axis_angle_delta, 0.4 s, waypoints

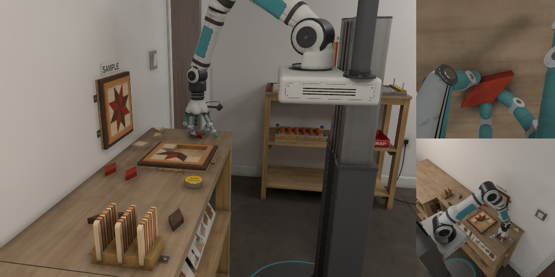R 497 -201 19, 0 0 -100, 83 55 0, 34, tips 0 -25 146, 112 -36 130, 14 20 147, -15 20 146, -109 -35 133. Base. Camera 185 1283 465, 17 -94 -30, -98 -18 0

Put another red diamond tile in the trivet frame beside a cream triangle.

position: 0.5 2.9 2.4; rotation: 0.01 0.01 1.00 3.0; gripper: 1.9; thumb: 0.0 0.5 -0.2; index: -1.1 0.3 0.8; middle: -0.4 -0.4 -0.2; ring: 0.3 -0.5 -0.2; little: 0.5 0.1 0.4
base: 0.0 0.0 0.0
